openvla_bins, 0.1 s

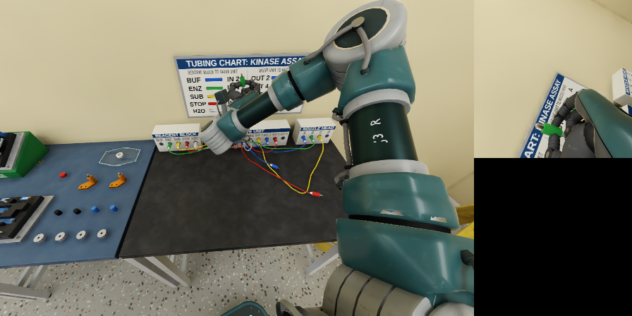R 16 -240 546, -18 -84 51, 98 -13 15, 0, tips 15 36 105, 18 57 109, 7 45 63, -10 43 56, -22 42 51. Base. Head -24 46. Camera 597, 0 -69 -72

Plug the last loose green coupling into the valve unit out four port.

128 128 128 128 128 128 0 128 128 128 128 128 128 128 128 128 128 128 128 128 128 128 128 128 128 128 128
